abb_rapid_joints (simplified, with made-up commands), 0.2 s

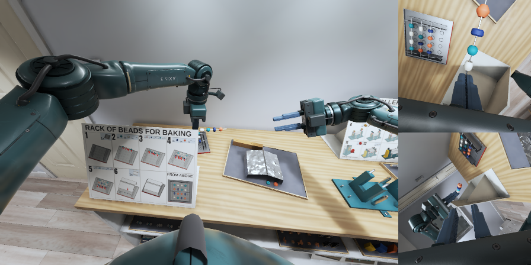R joints 80 75 -86 90 -26 61 27, 487 -285 280, 23 89 -40, -45 -27 -85, 24. L joints 102 1 -107 60 -73 85 -29, 538 -6 225, 0 7 -100, -100 -10 -1, 1. Torso joints 488. Base. Camera 114 -3 574, 76 -3 -65, -4 -100 0
T_ROB_R: MoveAbsJ [79.6,75.4,-86.2,89.6,-25.8,61.3,27.1], v10, fine, tool0;
T_ROB_R: g_MoveTo 24.4;
T_ROB_L: MoveAbsJ [101.7,0.9,-107.3,59.8,-73.4,85.0,-28.5], v10, fine, tool0;
T_ROB_L: g_MoveTo 0.9;
Set_torso [488.2];
Set_base [0.0,0.0,0.0];

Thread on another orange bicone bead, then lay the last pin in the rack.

T_ROB_R: MoveAbsJ [79.6,75.5,-86.2,89.7,-25.9,61.3,27.2], v80, fine, tool0;
T_ROB_L: MoveAbsJ [102.2,3.9,-107.6,62.9,-73.5,84.6,-26.5], v80, fine, tool0;
T_ROB_L: g_MoveTo 0.0;
Set_base [-0.9,1.8,-1.7];
